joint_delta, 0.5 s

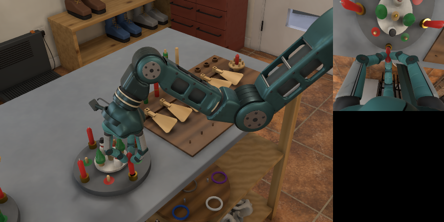R joints -64 36 93 13 -91 164, 289 479 100, 1 0 -100, -9 -100 0, 8, tips 0 -13 152, 10 6 152, -10 6 152. Torso joints 635. Base. Camera -298 685 690, 70 -38 -60, -51 -86 -5

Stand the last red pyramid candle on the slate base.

R498485504494516494503t500520488i475486481m525486482 B500500500
